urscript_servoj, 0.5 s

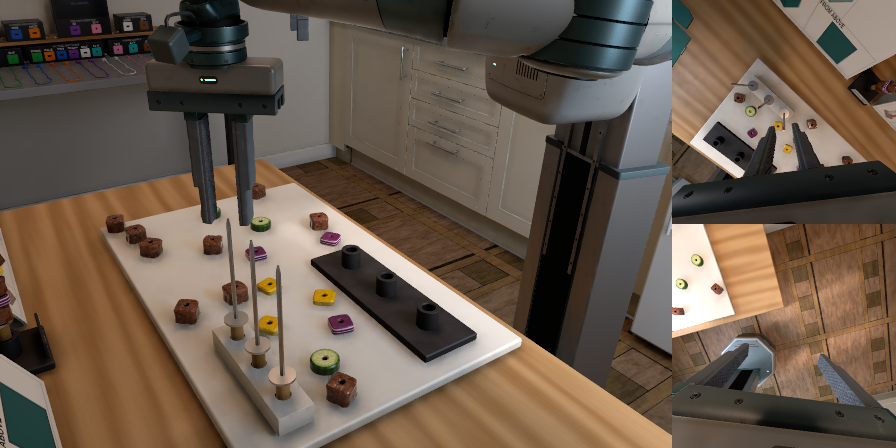R joints -18 128 24 123 -58 72 -130, 450 -369 293, 0 0 -100, -14 -99 0, 128. L joints 98 41 -90 73 -86 96 -81, 714 346 214, 0 0 -100, 92 -40 0, 30. Torso joints 723. Base. Camera 775 934 496, -27 -85 -46, -95 30 1
servoj([-0.3223, 2.2393, 0.4220, 2.1448, -1.0145, 1.2579, -2.2698]) # right
rq_move(0) # right
servoj([1.7062, 0.7212, -1.5724, 1.2816, -1.4985, 1.6832, -1.4176]) # left
rq_move(195) # left
set_torso([0.723])
set_base([0.000, 0.000, 0.0000])

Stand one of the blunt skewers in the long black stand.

servoj([-0.3196, 2.2373, 0.4206, 2.1467, -1.0152, 1.2591, -2.2694]) # right
servoj([1.6554, 0.7301, -1.5802, 1.2986, -1.5232, 1.6313, -1.4123]) # left
set_base([0.000, 0.000, -0.0003])
